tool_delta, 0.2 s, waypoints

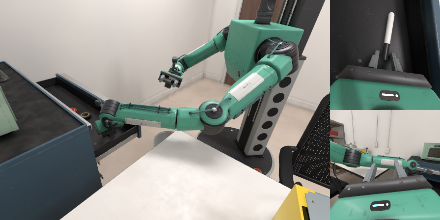R 24 328 750, -17 -22 -96, -94 -25 23, 52. L -245 557 663, -27 86 42, 84 0 54, 34. Camera 1218, 2 53 84, 100 -4 0

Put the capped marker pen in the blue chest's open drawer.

R500500500 L514500477
